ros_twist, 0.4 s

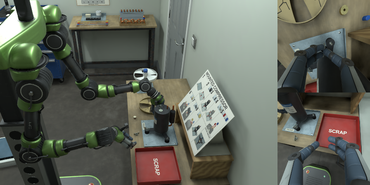R 462 -105 982, 68 19 -71, 27 -96 0, 23, tips 0 -20 145, 12 19 147, -12 19 147. L 657 202 901, 12 -4 -99, 93 -34 13, 0, tips 0 7 144, 12 -7 146, -12 -7 146. Base. Camera 419 -1080 2017, 6 81 -59, 100 -8 1

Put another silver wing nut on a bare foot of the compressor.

right_twist: {linear: {x: 0.000, y: 0.000, z: 0.000}, angular: {x: 0.00, y: 0.00, z: 0.00}}
right_gripper: {position: 0.023}
right_thumb: {thumb_x: 0.000, thumb_y: 0.000, thumb_z: 0.000}
right_index: {index_x: 0.000, index_y: 0.000, index_z: 0.000}
right_middle: {middle_x: 0.000, middle_y: 0.000, middle_z: 0.000}
left_twist: {linear: {x: 0.059, y: -0.009, z: -0.009}, angular: {x: 0.00, y: -0.03, z: -0.02}}
left_gripper: {position: 0.000}
left_thumb: {thumb_x: 0.000, thumb_y: 0.000, thumb_z: 0.000}
left_index: {index_x: 0.000, index_y: 0.000, index_z: 0.000}
left_middle: {middle_x: 0.000, middle_y: 0.000, middle_z: 0.000}
cmd_vel: {linear: {x: 0.000, y: 0.000}, angular: {z: 0.000}}
